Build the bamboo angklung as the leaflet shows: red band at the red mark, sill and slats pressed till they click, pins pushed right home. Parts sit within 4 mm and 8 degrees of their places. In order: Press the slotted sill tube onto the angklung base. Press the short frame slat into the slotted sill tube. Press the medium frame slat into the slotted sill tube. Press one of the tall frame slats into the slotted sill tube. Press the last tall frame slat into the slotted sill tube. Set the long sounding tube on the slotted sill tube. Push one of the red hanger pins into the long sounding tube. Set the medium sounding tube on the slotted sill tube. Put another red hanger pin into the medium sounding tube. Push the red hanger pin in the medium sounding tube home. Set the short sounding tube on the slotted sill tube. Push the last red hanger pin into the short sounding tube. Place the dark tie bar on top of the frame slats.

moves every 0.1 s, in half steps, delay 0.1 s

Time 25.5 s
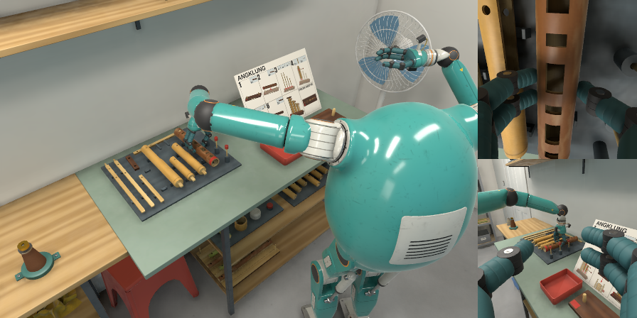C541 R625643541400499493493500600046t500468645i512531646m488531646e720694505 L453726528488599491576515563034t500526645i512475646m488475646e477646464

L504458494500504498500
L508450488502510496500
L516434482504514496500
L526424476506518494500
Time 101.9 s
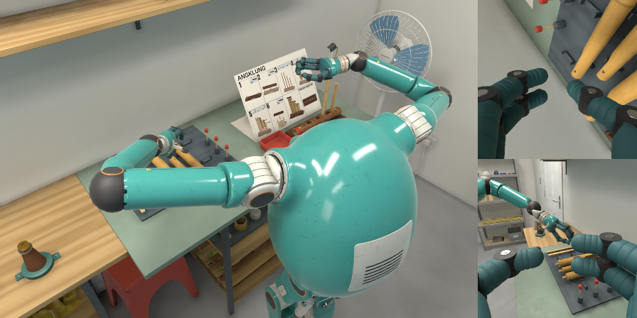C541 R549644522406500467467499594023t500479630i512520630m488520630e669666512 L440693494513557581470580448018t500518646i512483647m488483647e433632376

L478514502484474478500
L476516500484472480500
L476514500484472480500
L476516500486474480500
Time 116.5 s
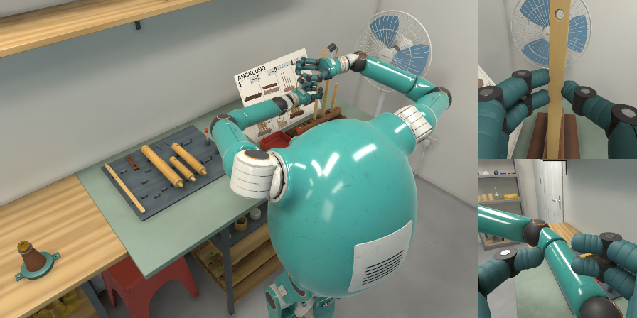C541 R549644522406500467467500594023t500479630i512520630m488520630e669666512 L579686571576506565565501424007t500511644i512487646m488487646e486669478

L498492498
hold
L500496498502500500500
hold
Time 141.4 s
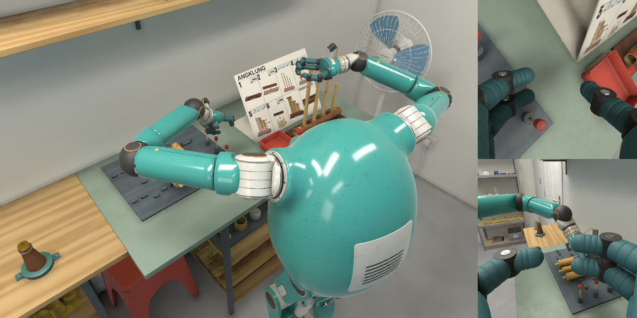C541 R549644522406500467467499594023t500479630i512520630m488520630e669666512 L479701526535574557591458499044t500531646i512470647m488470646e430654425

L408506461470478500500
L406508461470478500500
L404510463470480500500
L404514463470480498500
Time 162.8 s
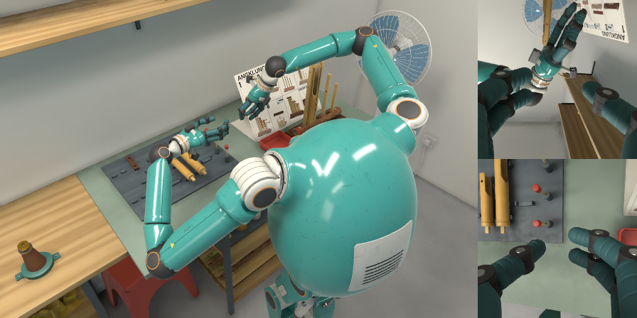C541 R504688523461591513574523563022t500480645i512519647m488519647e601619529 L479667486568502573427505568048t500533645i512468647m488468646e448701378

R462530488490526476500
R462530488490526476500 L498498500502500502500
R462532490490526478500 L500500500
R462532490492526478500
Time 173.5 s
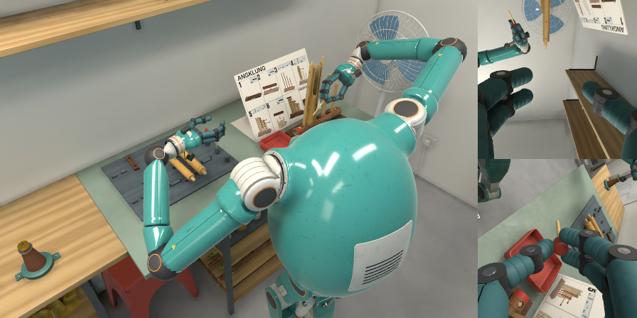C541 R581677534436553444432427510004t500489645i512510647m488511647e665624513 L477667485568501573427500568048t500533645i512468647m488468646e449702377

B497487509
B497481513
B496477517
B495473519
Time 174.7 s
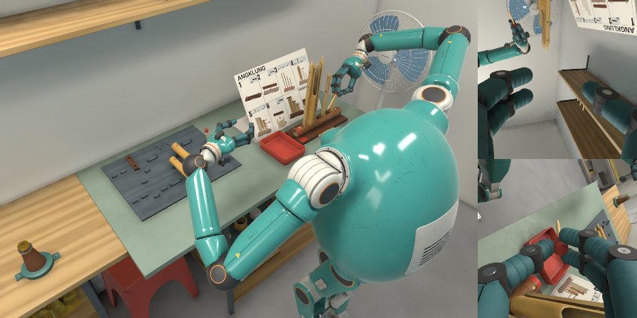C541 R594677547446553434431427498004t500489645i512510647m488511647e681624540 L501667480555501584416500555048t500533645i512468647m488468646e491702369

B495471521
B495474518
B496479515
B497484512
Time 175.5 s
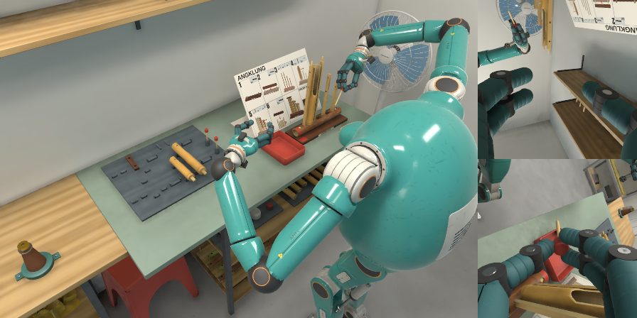C541 R601677554452553430432427492004t500489645i512510647m488511647e687624555 L514667480547501588412500547048t500533645i512468647m488468646e515702368

hold
hold
hold
R504496506496504498500
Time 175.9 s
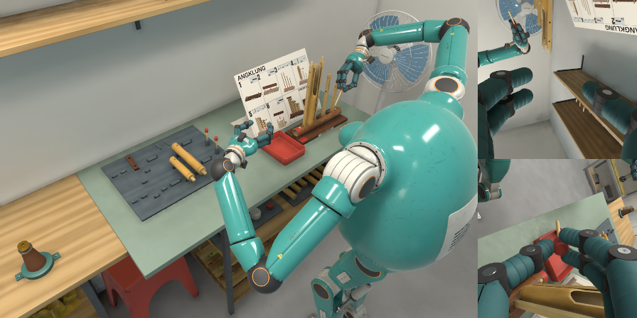C541 R601677554452553430432427492004t500489645i512510647m488511647e687624555 L514667479547501588412500547048t500533645i512468647m488468646e515702368

R508492514492508494500
R512488520488514492500
R514486524484516490500
R518482530480518488500
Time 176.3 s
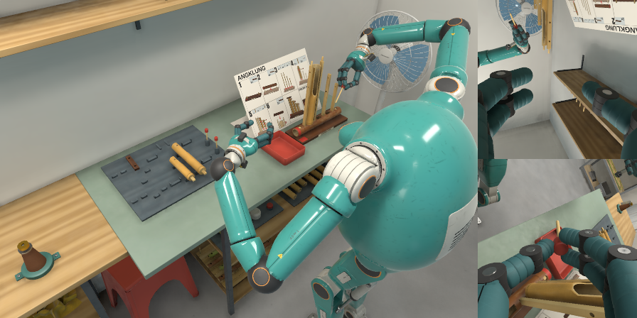C541 R602675557450551430429430500004t500489645i512510647m488511647e688624555 L514667479547501588412500547048t500533645i512468647m488468646e515702368

R518480534476522486500
R516478534476522486500
R514478534476522486500
R512478534474522486500
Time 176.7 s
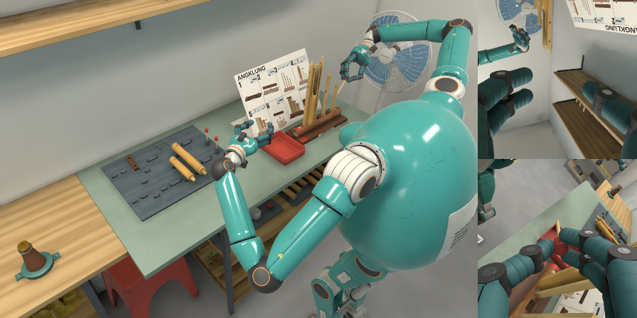C541 R606670565443543430424440525004t500489645i512510647m488511647e690624554 L514667479547501588412500547048t500533645i512468647m488468646e515702368

R510480534474522486500
R508480534474520488500
R506480534474520488500
R504482534472520488500
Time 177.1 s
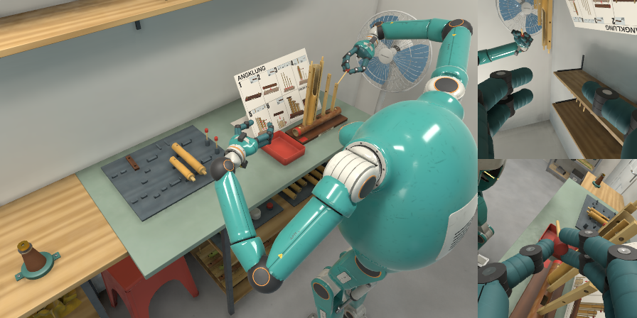C541 R608666571436537432424454546004t500489645i512510647m488511647e690625554 L514667479547501588412500547048t500533645i512468647m488468646e515702368

R500484532472520488500
R496486530472520488500
R494488530470518490500
R492490530470518492500
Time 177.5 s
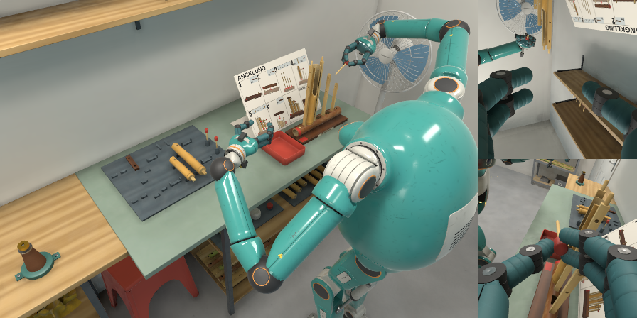C541 R608662579429529436429472565004t500489645i512510647m488511647e688626556 L514667479547501588412500547048t500533645i512468647m488468646e515702368

R490494528472518492500
R488496524476514494500
R488498518480512496500
R490500514484510498500
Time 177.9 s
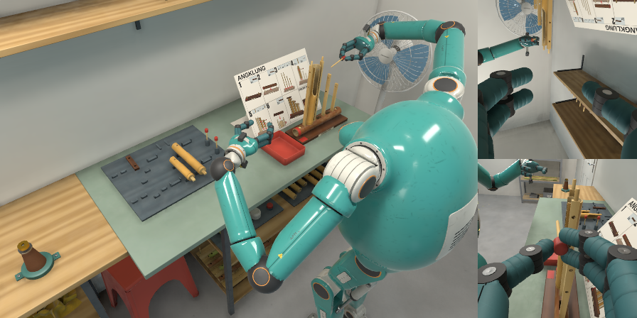C541 R606660585423521440438492578004t500489645i512510647m488511647e685627557 L514667479547501588412500547048t500533645i512468647m488468646e515702368

R494500510488508498500i500497499m500494498
R496500506
hold
R500500500
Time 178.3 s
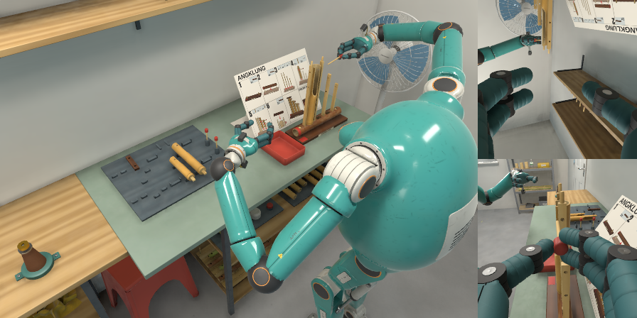C541 R604660587420517443442500581004t500489645i512510647m488510647e684628558 L514667479547501588412500547048t500533645i512468647m488468646e515702368

hold
R500500500
R492502498e494496502
R486504498500502498500e492492502
R482506496
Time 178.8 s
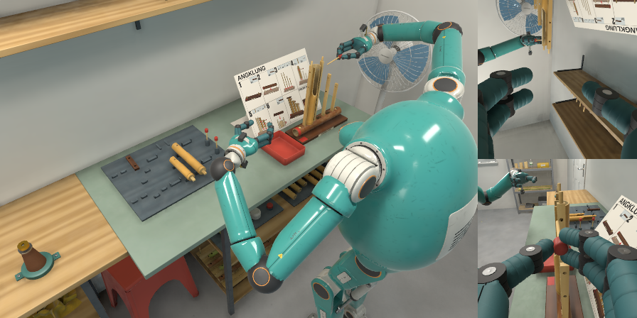C541 R603660587420517443442500582004t500489645i512510647m488510647e684628558 L514667479547501588412500547048t500533645i512468647m488468646e515702368

R484504496500502498500
R490502498
hold
R500500500
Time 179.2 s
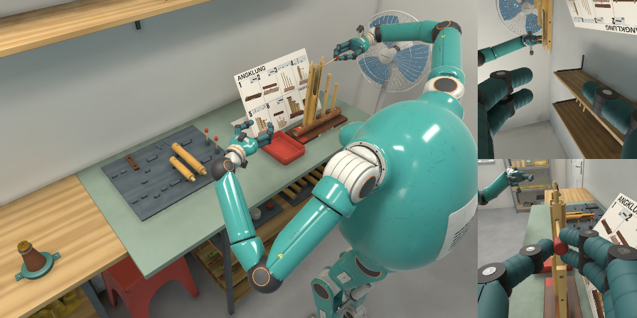C541 R600661587419518444443500582004t500489645i512510647m488510647e683627558 L514667479547501588412500547048t500533645i512468647m488468646e515702368

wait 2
R496504498
R490506496500498500500
R490506494
R492506494
R492504494
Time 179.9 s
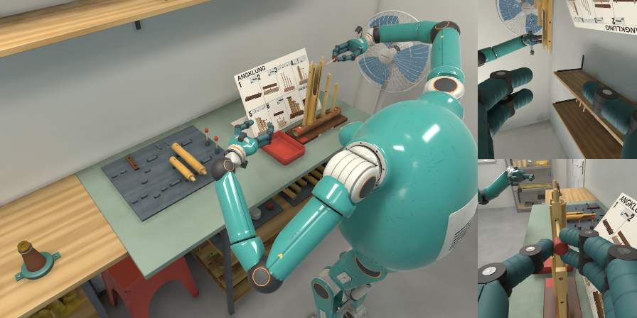C541 R599662586420518443442500582004t500489645i512510647m488510647e682627559 L514667479547501588412500547048t500533645i512468647m488468646e515702368

R494502494
R496500496
hold
hold
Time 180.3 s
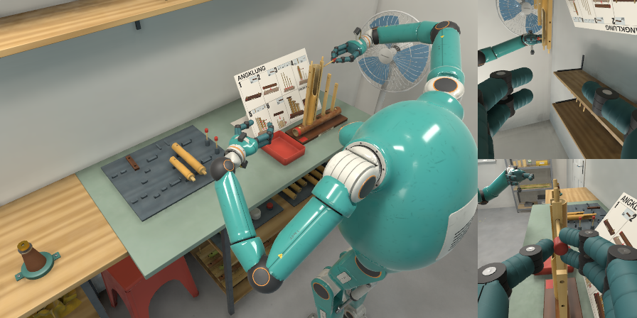C541 R597663585420518443442500582004t500489645i512510647m488510647e682627559 L514667479547501588412500547048t500533645i512468647m488468646e515702368

R492500494
R486500490500502500500
R486502490
R490502492498500502500
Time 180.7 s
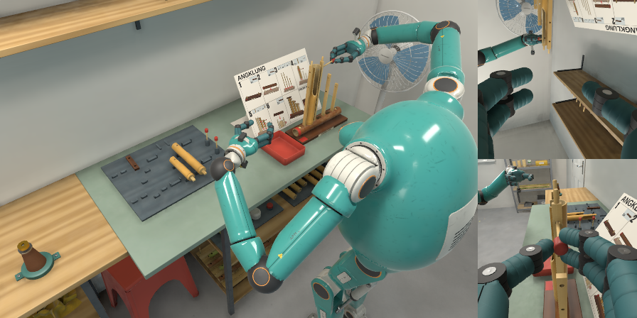C541 R596663584419518444443500582004t500489645i512510647m488510647e682627558 L514667479547501588412500547048t500533645i512468647m488468646e515702368

R490504494
R490506492498500504500
R490506492496500504500
R490506492496500504500
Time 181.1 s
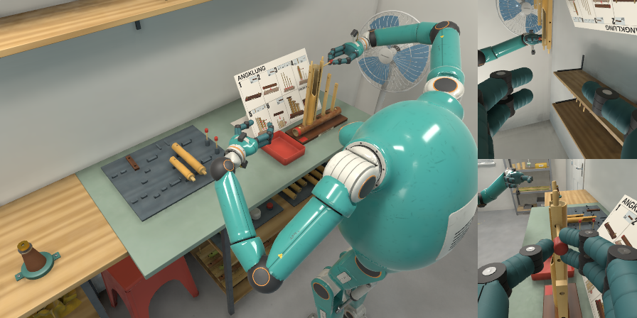C541 R593664582419515444443501582004t500489645i512510647m488510647e682628559 L514667479547501588412500547048t500533645i512468647m488468646e515702368

R486506490496500506500
R484506488496500506500
R484506488496500504500
R484504488
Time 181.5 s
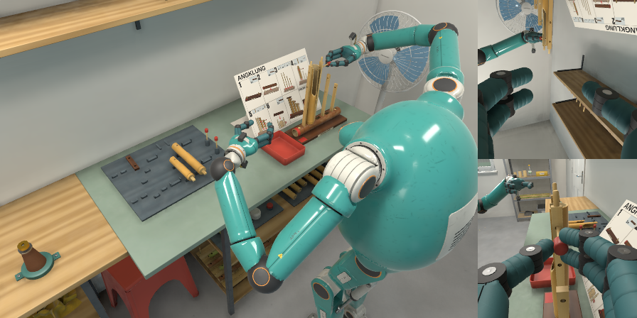C541 R591665580418511443443501582004t500489645i512510647m488510647e681629559 L514667479547501588412500547048t500533645i512468647m488468646e515702368

R486502490498500502500
R488500492498500504500
R492502494
R494502496498500502500
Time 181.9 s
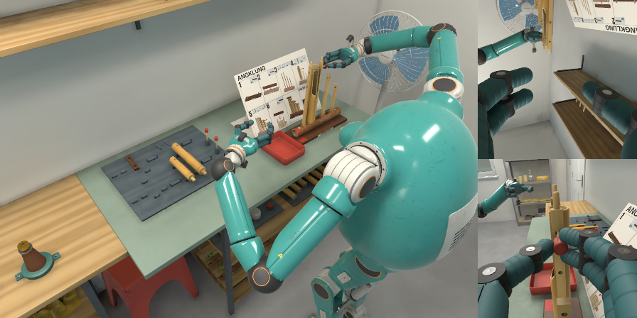C541 R588665578418508443443501582004t500489645i512510647m488510647e680630560 L514667479547501588412500547048t500533645i512468647m488468646e515702368

R496502498498500504500
R498502498498500504500
R500502500498500502500
hold
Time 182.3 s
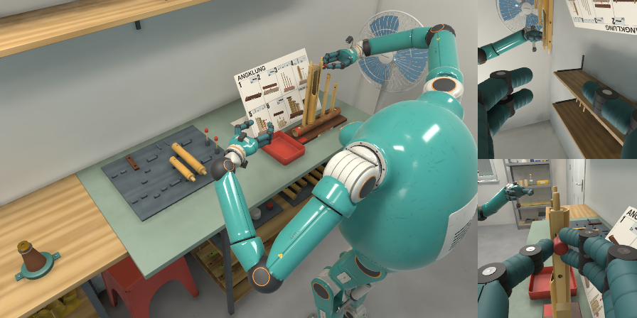C541 R587665577418505443443501582004t500489645i512510647m488510647e680631560 L514667479547501588412500547048t500533645i512468647m488468646e515702368

hold
R496500496498500502500
R492502494496500504500
R494502494498500504500
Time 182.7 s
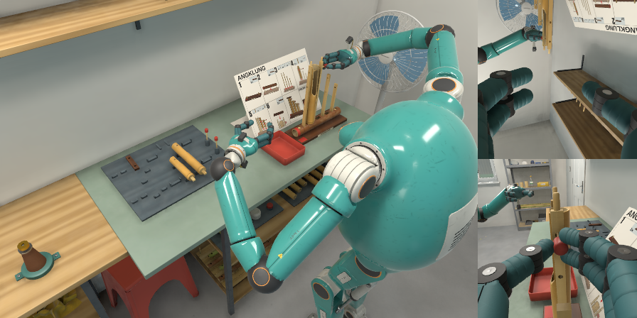C541 R587665577418504443443501582004t500489645i512510647m488510647e680631560 L514667479547501588412500547048t500533645i512468647m488468646e515702368

hold
R498500498
R498500498
R496500498
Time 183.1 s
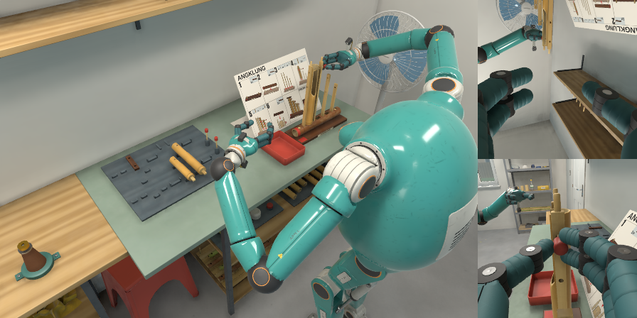C541 R586666576418502443443501582004t500489645i512510647m488510647e680632560 L514667479547501588412500547048t500533645i512468647m488468646e515702368

R496500496
R494500494
R494500494
R492500496500500498500
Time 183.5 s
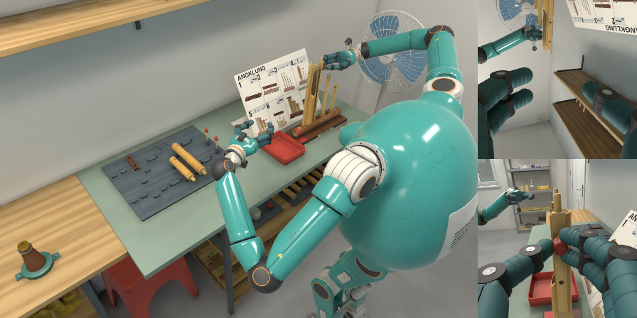C541 R585666575418502443443501582004t500489645i512510647m488510647e680632561 L514667479547501588412500547048t500533645i512468647m488468646e515702368

R492500496
hold
R498500498
hold
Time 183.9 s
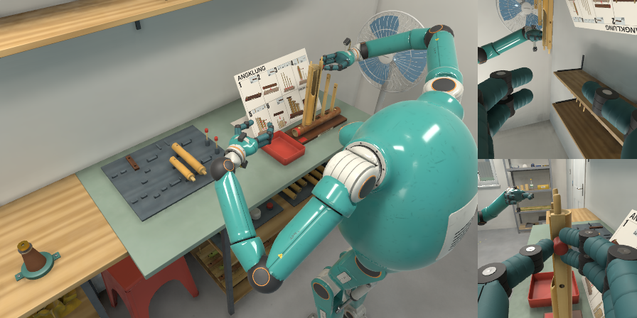C541 R584666574418502443443501582004t500489645i512510647m488510647e679631561 L514667479547501588412500547048t500533645i512468647m488468646e515702368

hold
Rt500504498i500498499m500496498
Rt500501500i500499500m500499500
Rt500499500i500501500m500501500
Rt500498500i500502500m500502500
Rt500497500i500504500m500503500
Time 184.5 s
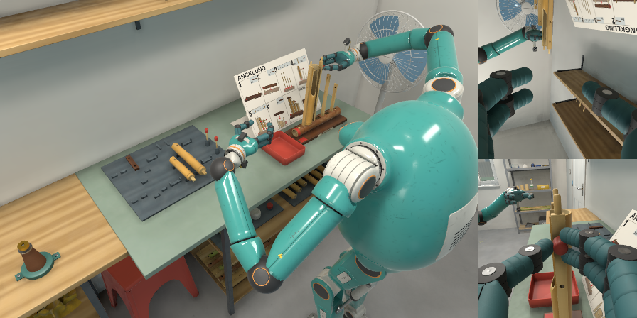C541 R584666574418502443443501582006t500488646i512511647m488511647e679631561 L514667479547501588412500547048t500533645i512468647m488468646e515702368

Rt500496500i500505500m500505500
Rt500493500i500509500m500508500
Ri500506500m500506500
hold
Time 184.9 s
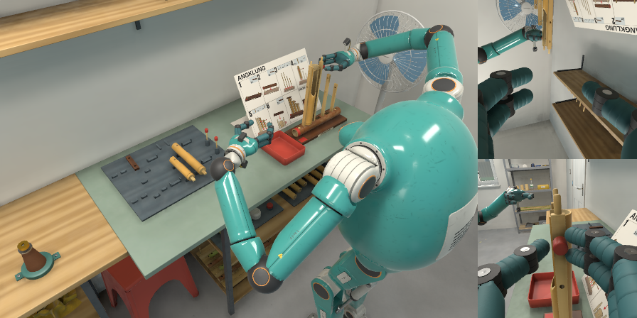C541 R584666574418502443443501582017t500483646i512517647m488517647e679631561 L514667479547501588412500547048t500533645i512468647m488468646e515702368

hold
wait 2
R514500510t500492500i500508500m500508500
R530500520502502500500t500484500i500516500m500516500
R544498520500506504500
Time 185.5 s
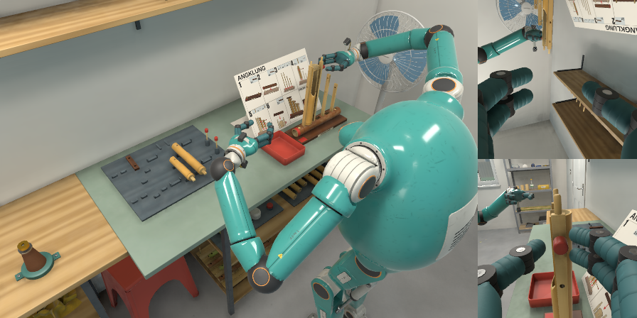C541 R585666575418502443443502582024t500479646i512520647m488520647e679631560 L514667479547501588412500547048t500533645i512468647m488468646e515702368

R552496514496510506500
R552496504494518508500
R550492496492524508500
R540490490492530506500
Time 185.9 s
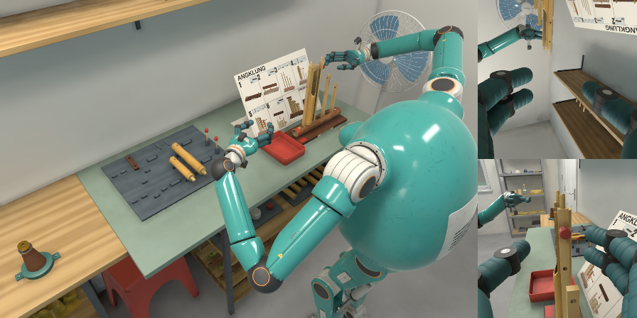C541 R595665578413498450450501587053t500464646i512535647m488535647e688631557 L514667479547501588412500547048t500533645i512468647m488468646e515702368

R526488486492534502500
R512488484490534496500
R504488484490534492500
R498486486490534490500
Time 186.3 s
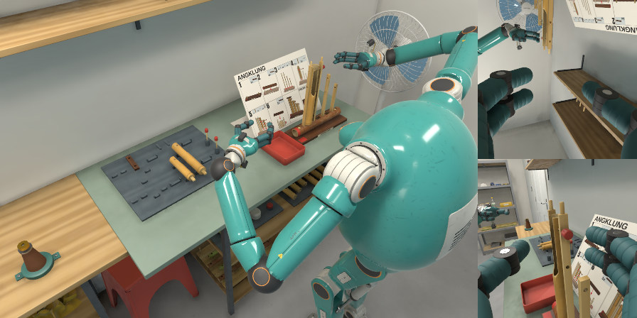C541 R601662576404494473473506596054t500464646i512535647m488535647e703628547 L514667479547501588412500547048t500533645i512468647m488468646e515702368

R496484488490532490500
R492484490488532488500
R490484492488532486500
R490482494486530484500
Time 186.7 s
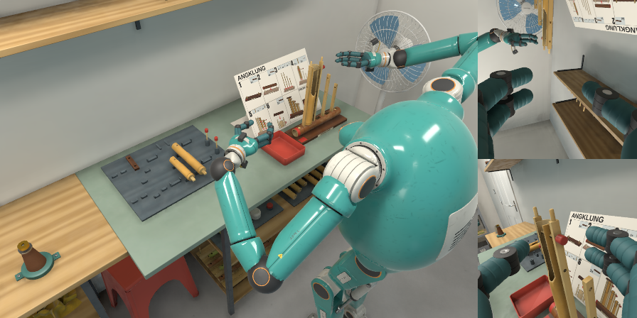C541 R600659574400501498498515599054t500464646i512535647m488535647e713625537 L514667479547501588412500547048t500533645i512468647m488468646e515702368

R490480496486528482500
R492482496484528482500
R492482496484526482500
R492484498484522482500
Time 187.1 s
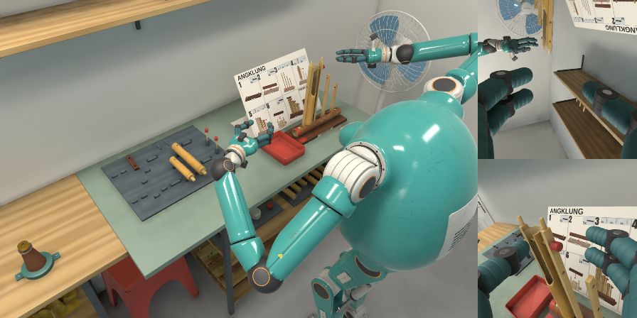C541 R598655573403515520523524594054t500464646i512535647m488535647e718624530 L514667479547501588412500547048t500533645i512468647m488468646e515702368

R492484500484520484500
R492486498484520482500
R490484494482520480500e486474504
R486486490482520478500e480488518
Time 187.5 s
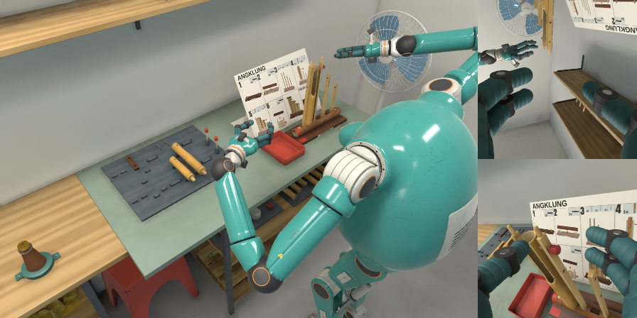C541 R597652574410530533542531585054t500464646i512535647m488535647e717620528 L514667479547501588412500547048t500533645i512468647m488468646e515702368

R484486488482520476500
R484490488480518476500
R484492488480516476500
R480500488480516474500
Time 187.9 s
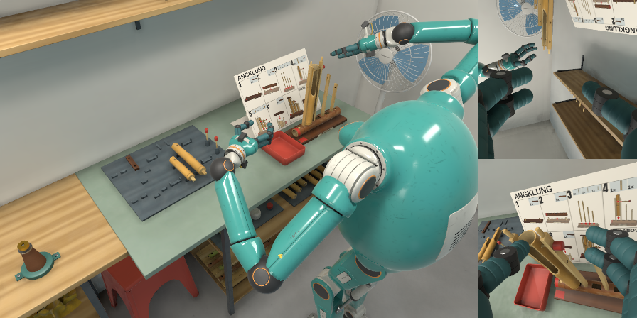C541 R594650571423550539559534573054t500464646i512535647m488535647e712619535 L514667479547501588412500547048t500533645i512468647m488468646e515702368

R476506490480514474500
R474512492482512474500
R474518494486508476500
R476520496490506482500
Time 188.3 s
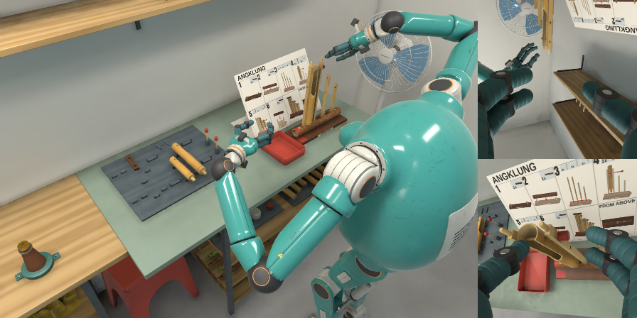C541 R589652569440571537574530560054t500464646i512535647m488535647e695625552 L514667479547501588412500547048t500533645i512468647m488468646e515702368

R480520500492504486500
R486514502494502490500
R494508502
hold
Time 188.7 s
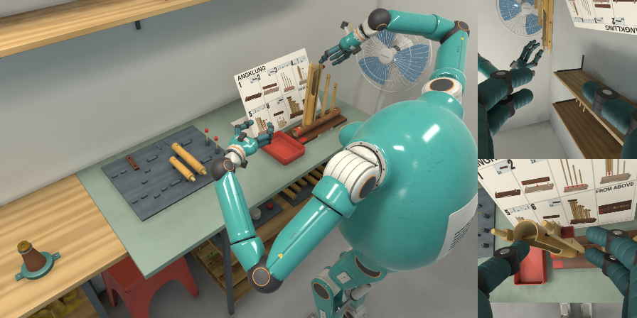C541 R585655568448578534578526557054t500464646i512535647m488535647e688626556 L514667479547501588412500547048t500533645i512468647m488468646e515702368

hold
R496506506502500500500
R488514510
R486518512
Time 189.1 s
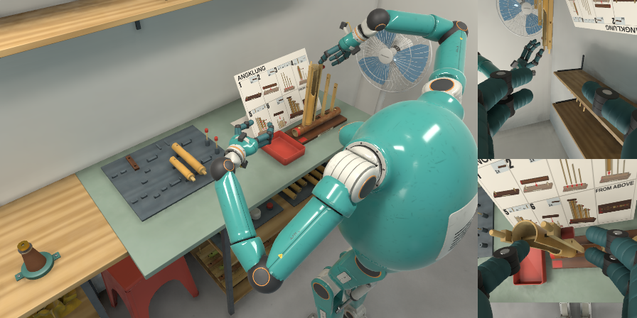C541 R585656569448578535578526557054t500464646i512535647m488535647e687627556 L514667479547501588412500547048t500533645i512468647m488468646e515702368

R488520510
R488520508
R488516508
R492510506
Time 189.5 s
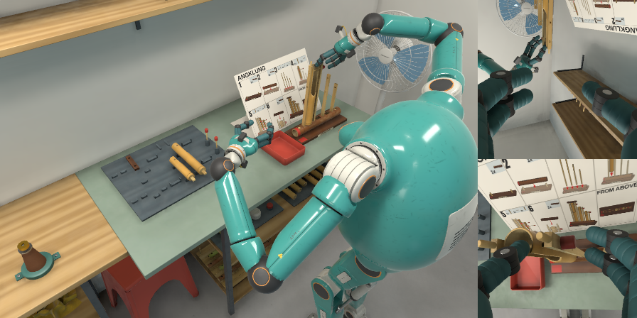C541 R582660571449578535578526557054t500464646i512535647m488535647e685629558 L514667479547501588412500547048t500533645i512468647m488468646e515702368

hold
hold
hold
Rt500505500i500496500m500496500
hold
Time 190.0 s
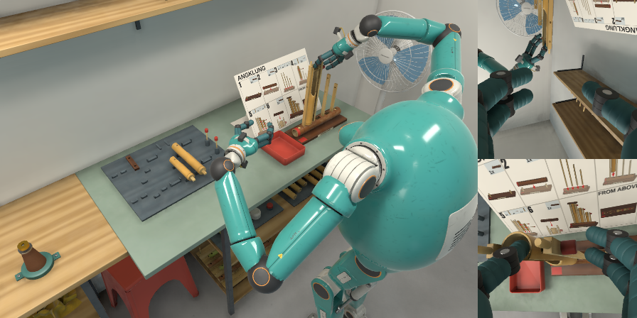C541 R581662572448578535578526557054t500464646i512535647m488535647e684630558 L514667479547501588412500547048t500533645i512468647m488468646e515702368

hold
Rt500504500i500496500m500497500
Rt500504500
Rt500504500
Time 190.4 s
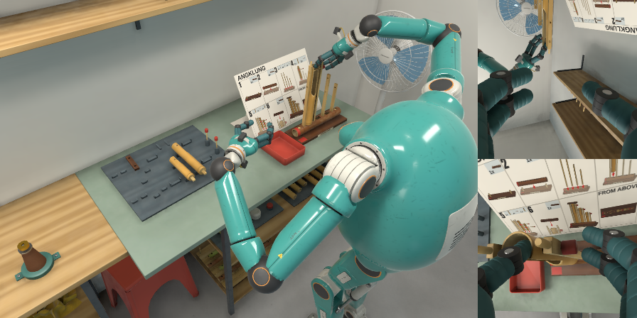C541 R581662572448578535578526557046t500469646i512531647m488531647e684630558 L514667479547501588412500547048t500533645i512468647m488468646e515702368

Rt500504500
Rt500503500
hold
hold
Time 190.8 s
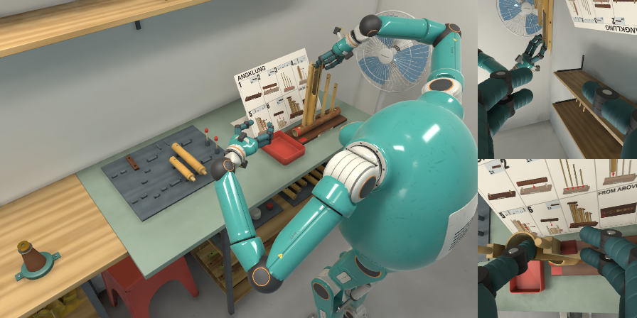C541 R581662572448578535578526557040t500473646i512529647m488530647e684630558 L514667479547501588412500547048t500533645i512468647m488468646e515702368

hold
Ri500496500m500496500
hold
hold
Ri500498500m500497500
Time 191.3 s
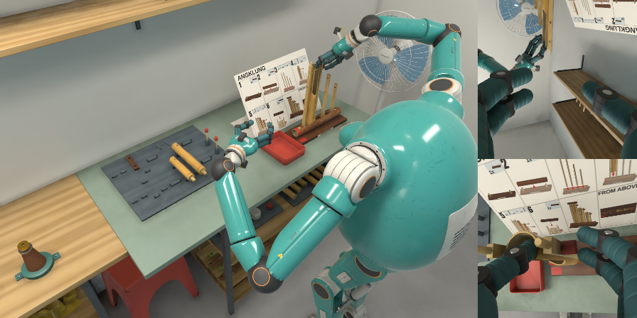C541 R581662572448578535578526557036t500474646i512526647m488527647e684630558 L514667479547501588412500547048t500533645i512468647m488468646e515702368

hold
Rm500497500
Rm500496499
Rt500501500m500496499
hold
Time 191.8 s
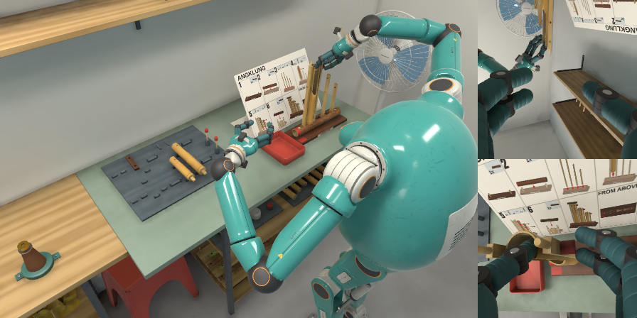C541 R581662572448578535578526557034t500474646i512525647m488525647e684630558 L514667479547501588412500547048t500533645i512468647m488468646e515702368

Rt500501499m500497499
Rt500501499m500497499
hold
hold
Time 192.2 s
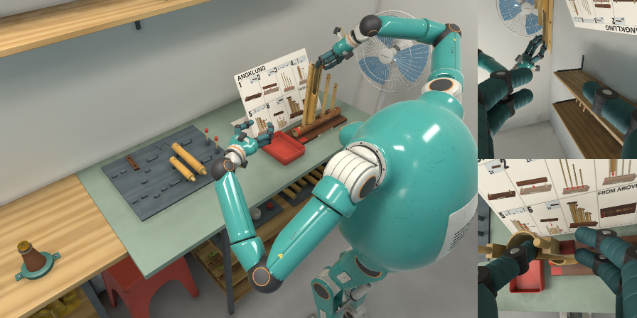C541 R581662572449578535578526557033t500474645i512525647m488524646e684630558 L514667479547501588412500547048t500533645i512468647m488468646e515702368

hold
Rt500495500i500504499m500505500
Rt500494500m500506500
Rt500495500i500504500m500506500
Rt500498500m500503500
